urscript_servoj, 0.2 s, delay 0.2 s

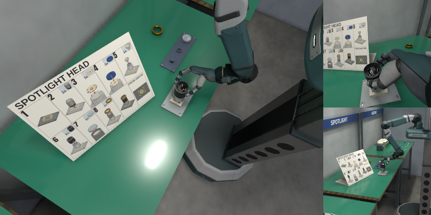R joints -17 96 120 -95 63, 389 141 107, 36 68 -64, 88 -47 0, 48, tips 15 14 124, 24 78 125, 6 77 125. Torso joints 908. Camera 345 534 757, 11 -39 -92, -89 -45 8
servoj([-0.3012, 1.6734, 2.0945, -1.6583, 1.1041])
rq_move(128)
set_thumb([0.015, 0.014, 0.124])
set_index([0.024, 0.078, 0.125])
set_middle([0.006, 0.077, 0.125])
set_torso([0.908])

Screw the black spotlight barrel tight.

servoj([-0.3017, 1.6587, 2.1008, -1.6330, 1.0842])
set_thumb([0.015, 0.013, 0.124])
set_index([0.024, 0.079, 0.125])
set_middle([0.006, 0.078, 0.125])
